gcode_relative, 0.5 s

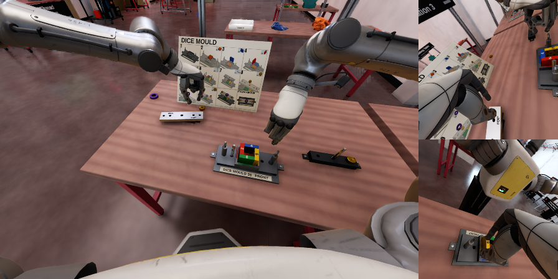R 397 -252 133, 0 1 -100, -75 66 0, 11, tips 15 31 134, 16 69 136, 7 47 80, -11 43 71. L 604 0 153, 0 0 -100, -40 91 0, 11, tips 15 -31 135, 16 -70 136, 7 -47 80, -11 -43 71. Base. Camera 132 -9 466, 64 -7 -77, -10 -99 0

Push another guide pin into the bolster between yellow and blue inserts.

T1 G91 G1 X-15.5 Y-118.1 Z3.4
T2 G91 G1 X0.0 Y-0.3 Z0.0 A0.0 B0.0 C0.0 S10.5
